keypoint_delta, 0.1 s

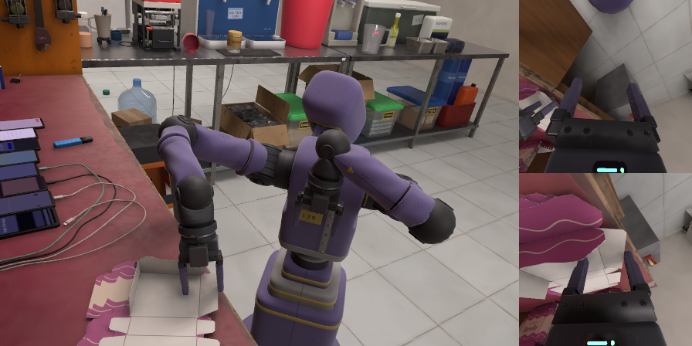R -35 565 574, 18 93 -33, 98 -15 10, 53. L 176 485 694, 0 100 0, 97 0 -25, 68. Camera 1400, 6 48 88, 99 -12 0

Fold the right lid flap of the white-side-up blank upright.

R504503500490500499500503500 L500500500500500500500500500
